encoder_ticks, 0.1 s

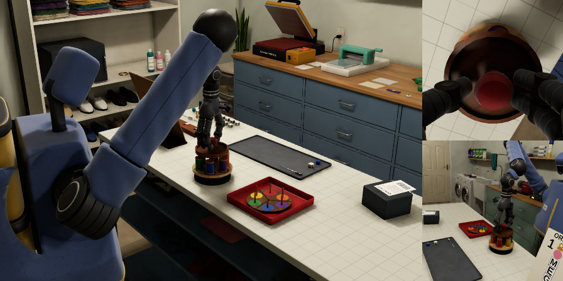R joints 137 -4 -115 98 -55 43 -19, 627 234 151, 0 -1 -100, -84 -55 1, 46, tips 0 -35 177, 15 33 178, -15 33 178. Torso joints 461. Camera -105 -1404 899, 38 84 -38, 91 -41 -2
3610,2002,736,3164,1427,2536,1837,46,0,-35,177,15,33,178,-15,33,178,461

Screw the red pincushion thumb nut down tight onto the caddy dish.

3643,1989,695,3170,1497,2555,1571,46,0,-35,177,15,32,178,-15,33,178,462
